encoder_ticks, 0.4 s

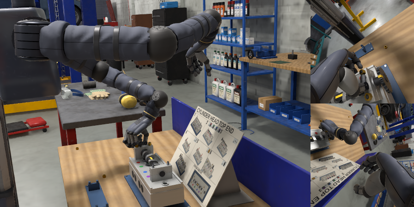R joints 84 26 -75 68 109 -70 -82, 640 -50 1234, 37 12 -92, -38 92 -4, 44, tips 15 17 124, 21 76 126, 4 76 125, -12 77 122, -27 78 110. L joints 55 21 -85 71 91 -94 -126, 415 111 924, 0 1 -100, 100 7 0, 8, tips 17 -30 107, 18 -63 108, 7 -43 72, -10 -40 64, -22 -40 56. Torso joints 901. Base. Camera 53 -1274 1452, 30 92 -23, 95 -32 -5
3006,2339,1195,2821,3284,1254,1109,44,15,17,124,21,76,126,4,76,125,-12,77,122,-27,78,110,2675,2288,1077,2856,3086,978,612,8,17,-30,107,18,-63,108,7,-43,72,-10,-40,64,-22,-40,56,901,0,0,2048

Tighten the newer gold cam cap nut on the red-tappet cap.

3006,2338,1194,2822,3284,1254,1110,44,15,16,124,21,77,126,4,77,125,-12,76,122,-27,79,110,2582,2428,1193,2973,3123,1217,998,8,17,-30,107,18,-63,108,7,-44,74,-10,-40,65,-21,-40,58,901,0,0,2048
